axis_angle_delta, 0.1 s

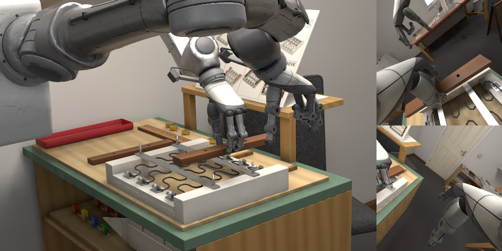R 505 -396 235, 0 0 -100, 100 -1 0, 104, tips 9 -10 133, 26 112 135, 7 113 135, -11 43 72. L 519 -169 154, -1 1 -100, 0 100 1, 29, tips 15 -29 134, 26 -74 135, 7 -74 135, -11 -46 60. Base. Camera -353 -1279 592, 55 79 -26, 81 -58 -5

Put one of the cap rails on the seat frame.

right position: 0.0 0.0 0.0; rotation: 0.52 -0.80 0.29 0.1; thumb: 0.0 0.0 0.0; ring: 0.0 0.0 0.1
left position: -0.1 -2.4 -1.2; rotation: -0.72 -0.67 0.19 0.5; gripper: 1.4; thumb: 0.0 -1.6 -0.4; index: -0.1 0.9 -0.2; middle: -0.1 0.8 -0.2; ring: 0.0 0.0 0.0
base: 0.0 0.0 0.0
